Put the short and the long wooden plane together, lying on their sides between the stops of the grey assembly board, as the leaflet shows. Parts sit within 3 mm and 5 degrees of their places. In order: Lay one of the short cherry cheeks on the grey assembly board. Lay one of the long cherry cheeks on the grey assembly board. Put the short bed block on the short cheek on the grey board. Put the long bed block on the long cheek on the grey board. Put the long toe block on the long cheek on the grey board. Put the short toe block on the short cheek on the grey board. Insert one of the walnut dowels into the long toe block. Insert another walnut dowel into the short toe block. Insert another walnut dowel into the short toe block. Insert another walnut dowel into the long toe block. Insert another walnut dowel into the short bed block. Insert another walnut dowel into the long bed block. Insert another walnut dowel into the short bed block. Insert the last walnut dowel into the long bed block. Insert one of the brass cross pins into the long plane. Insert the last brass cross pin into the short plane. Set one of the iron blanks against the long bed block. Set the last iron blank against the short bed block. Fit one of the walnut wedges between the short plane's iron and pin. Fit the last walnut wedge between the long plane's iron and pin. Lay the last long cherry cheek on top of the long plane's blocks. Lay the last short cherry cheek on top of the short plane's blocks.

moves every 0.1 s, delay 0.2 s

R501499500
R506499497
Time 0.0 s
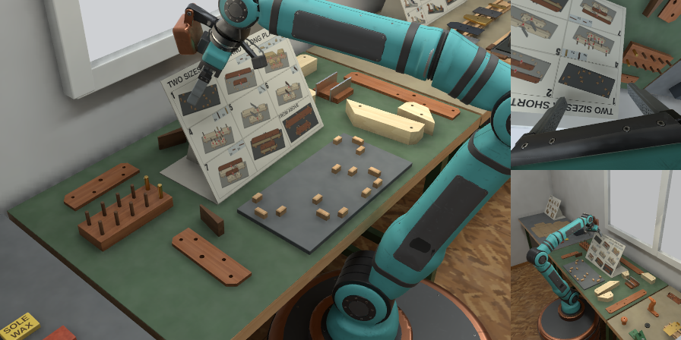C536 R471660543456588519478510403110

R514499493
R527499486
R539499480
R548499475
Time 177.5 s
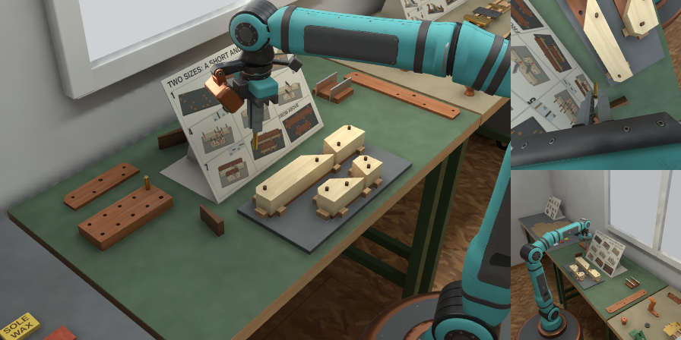C536 R505677530499600499548500412009

R552507531
R551516524
R547525518
R537534512
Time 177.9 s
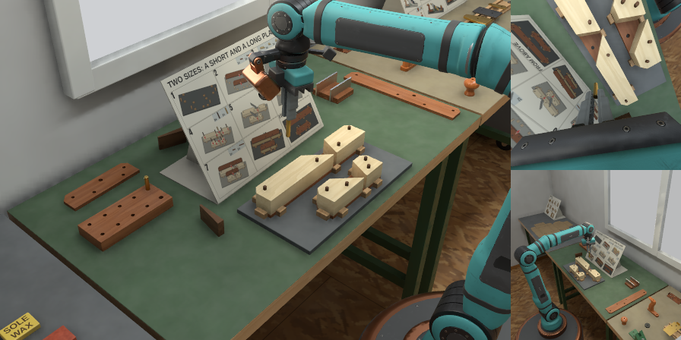C536 R524679543499600499548500412009

R527538508
R515534504
R507525502
R502513500
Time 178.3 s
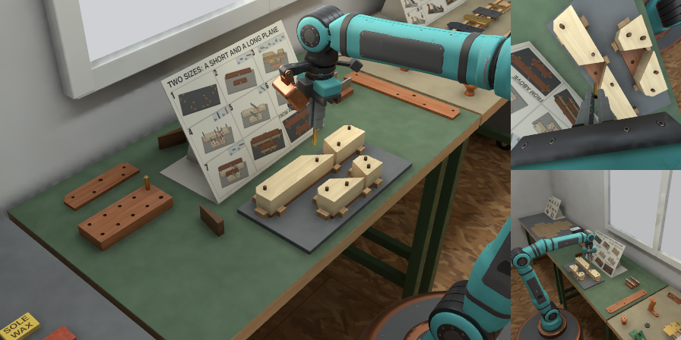C536 R537692547500600499548500412009

R501505500
hold
hold
hold
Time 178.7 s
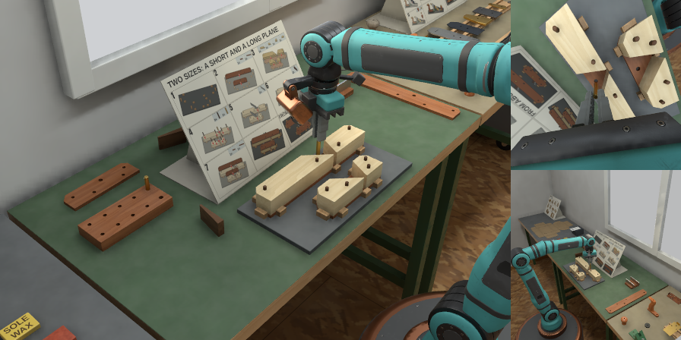C536 R538697547500600500548500412009

R500504499
R500508499
R501511499
R501511500
R501509500
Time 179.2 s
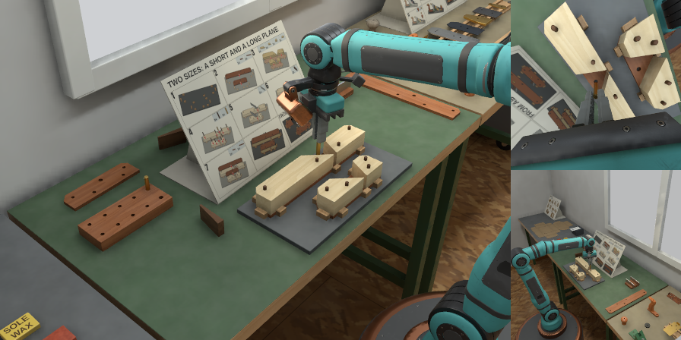C536 R538699547500600500548500412009

R501507500
R501505499
R501505499
R501505499
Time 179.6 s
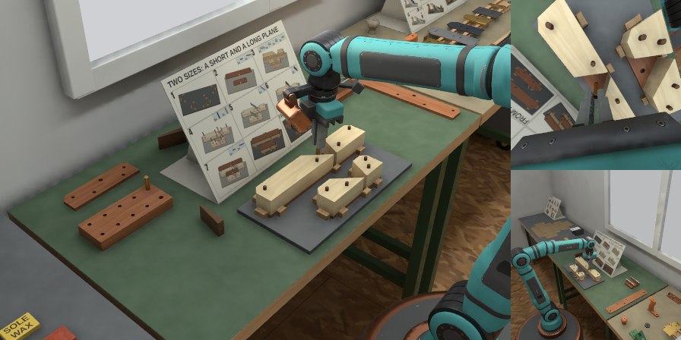C536 R538703547500600500548500412009

R501504500
hold
hold
R500499499500500500510
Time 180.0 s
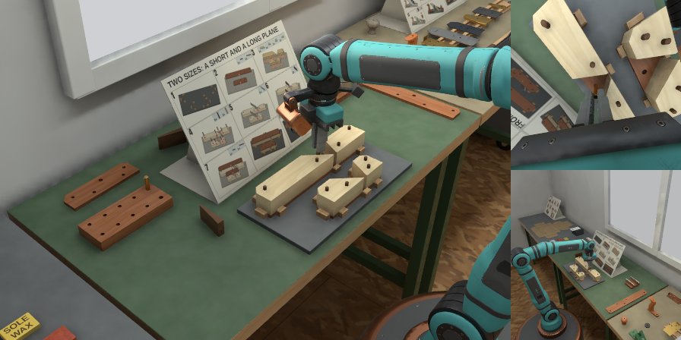C536 R538705547500600500548500412009

hold
hold
R501499500
hold
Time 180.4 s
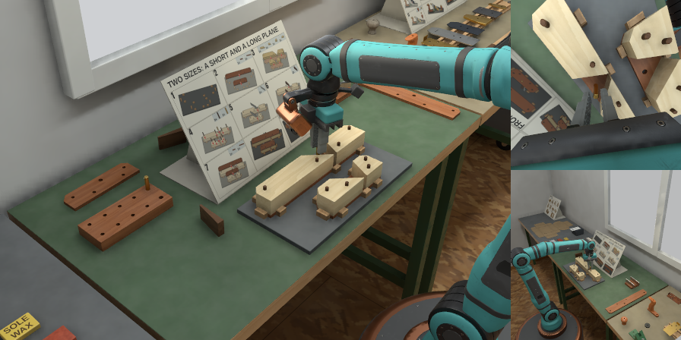C536 R538705547500600500548500412019

hold
hold
hold
R500490499
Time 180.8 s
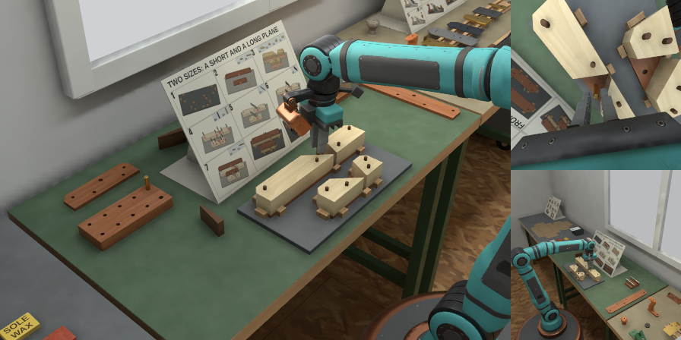C536 R538705547500600500548500412019

R498481497
R491473489
R481471480
R471472471
R464476467
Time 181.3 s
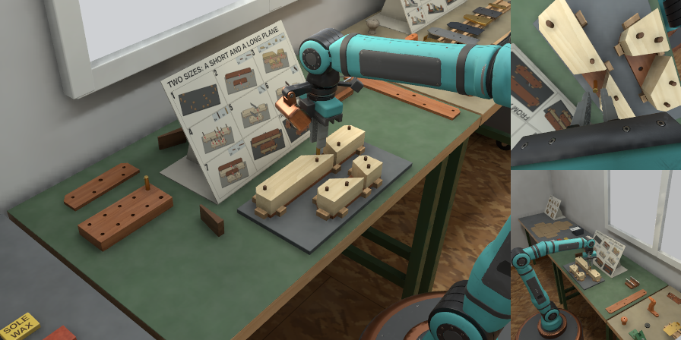C536 R535698545500600500548500412019

R458482466
R453487467500500500509
R449491470
R447493472
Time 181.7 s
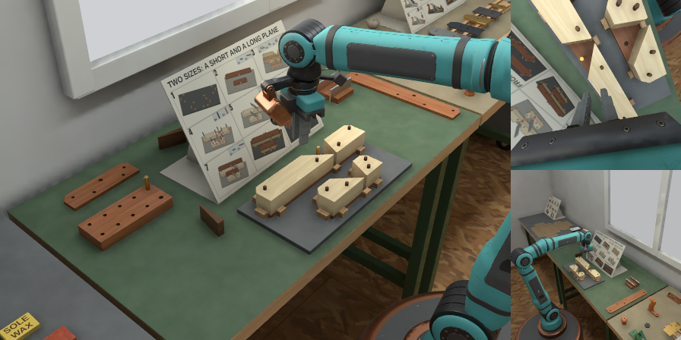C536 R522690533500600500548500412019

R445494474499500501500
R445496475499501501500
R444498476499505501500
R444499477499510501500
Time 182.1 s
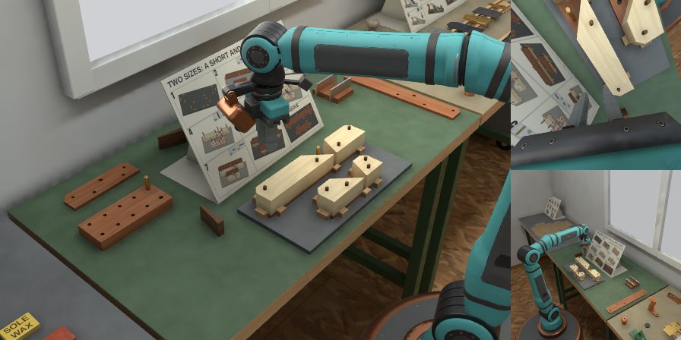C536 R502688523501600500548500412028

R443499479500514501500
R443499481500516501500
R442500483500517501500
R442500487499517501500
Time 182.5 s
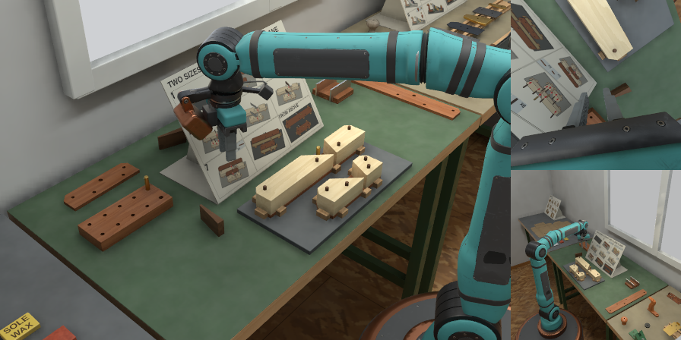C536 R480687515500600500536500407028

R445501493499514500500
R449502500500509500500
R455504509
R460505518500501501500
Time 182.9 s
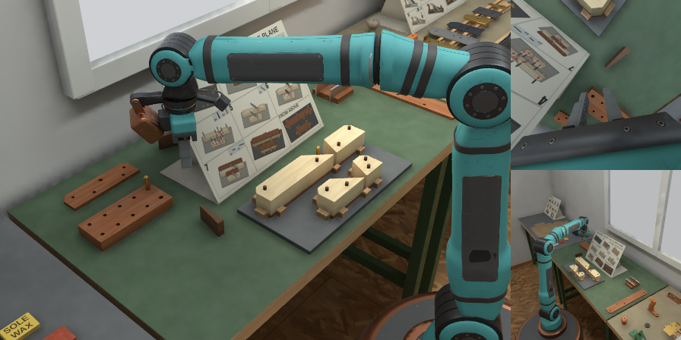C536 R459688511500600500516500401028

R465510525
R470515526
R480518519
R490517510
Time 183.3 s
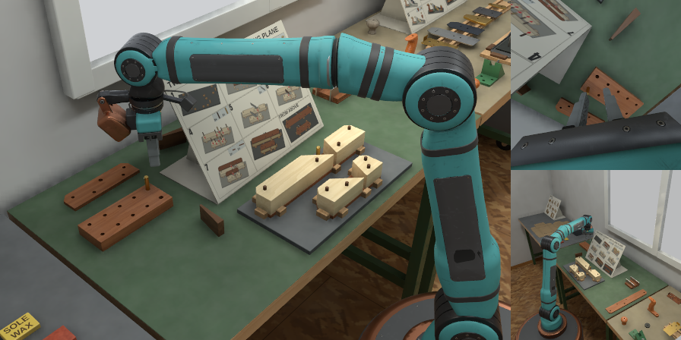C536 R444691518500600500514500401028

R498510503
hold
hold
hold
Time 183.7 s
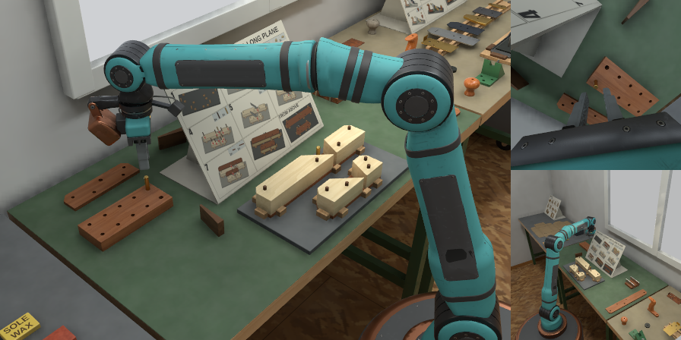C536 R440697522500600500515500401028

R501505499
R501511499
R501516499
R501518500
R501516500
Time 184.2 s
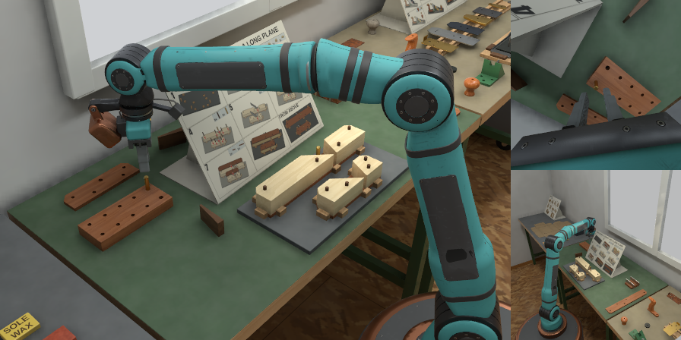C536 R440699522500600500515500401028

R501513500
R501508499
R501504499
R501501499
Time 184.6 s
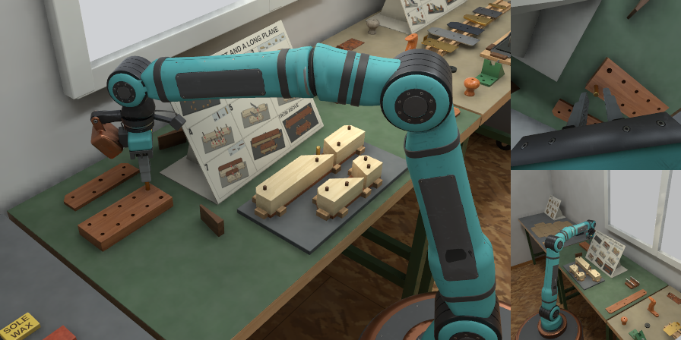C536 R440705522500600500515500401028

R501500500
R501499500500500500472
hold
hold
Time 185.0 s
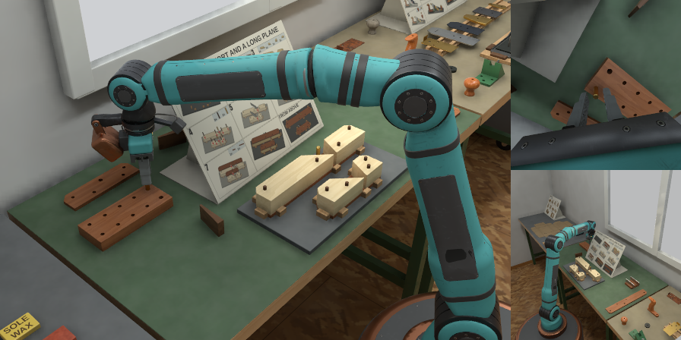C536 R440707522500600500515500401028

hold
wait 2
R501489500
R501480499
R505470496
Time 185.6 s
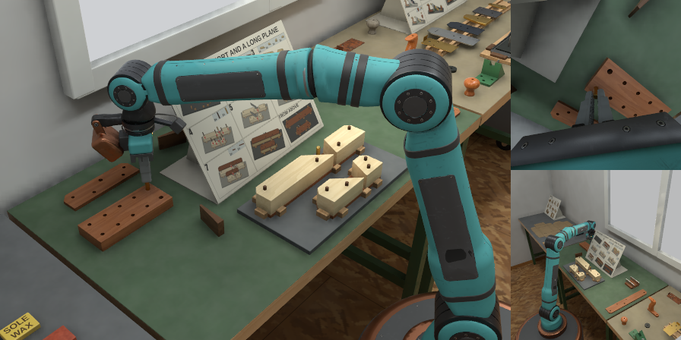C536 R440706522500600500515500401009

R510468491
R522469480
R532473470
R541476463
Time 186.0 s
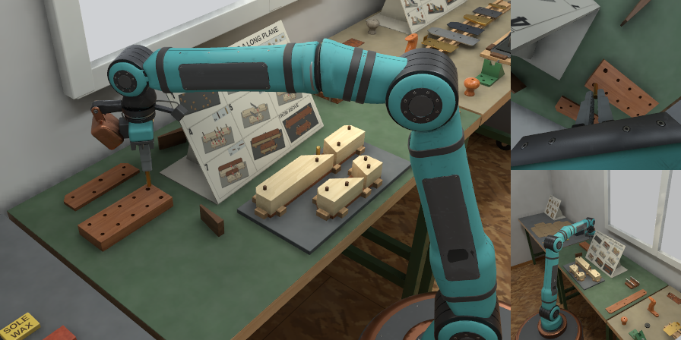C536 R443695519500600500514500401009

R544478462
R545480464
R546481468
R551483476
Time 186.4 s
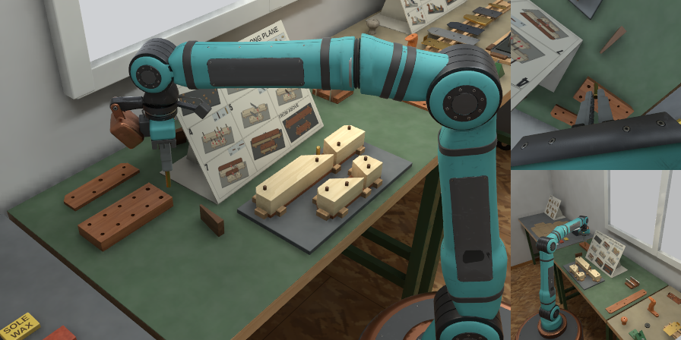C536 R459687505500600500515500401009

R555484485
R557486497
R556489506
R555492517
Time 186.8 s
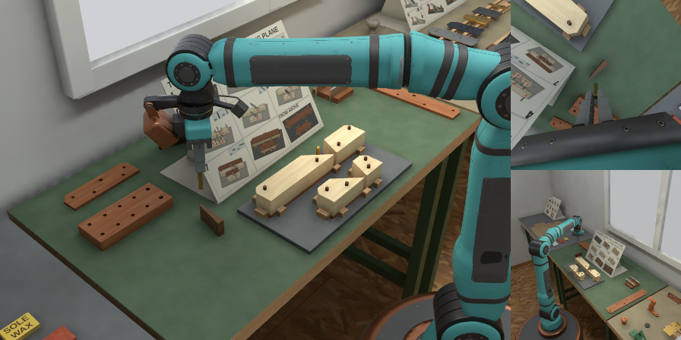C536 R478681498499600500515500401009

R554494524
R553495530
R552497533
R552499535
